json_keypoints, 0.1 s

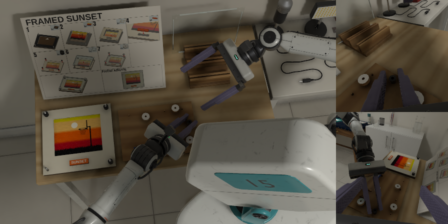R 437 -168 978, 20 88 -44, 98 -22 0, 128. L 403 -128 830, 19 -81 -55, -97 -23 0, 26. Base. Camera 41 234 2131, 31 -23 -92, -61 -80 0
{"right": {"points": [413.2, -273.4, 1031.1, 364.5, -152.2, 978.3, 508.8, -184.5, 978.0]}, "left": {"points": [380.3, -30.3, 896.6, 380.8, -133.0, 830.4, 425.6, -122.5, 830.5]}, "base": [0.0, 0.0, 0.000]}

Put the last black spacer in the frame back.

{"right": {"points": [413.2, -273.3, 1031.2, 364.5, -152.0, 978.4, 508.8, -184.4, 978.1]}, "left": {"points": [380.2, -30.6, 892.0, 380.9, -133.3, 825.8, 425.6, -122.8, 825.9]}, "base": [-0.2, 0.0, 0.000]}
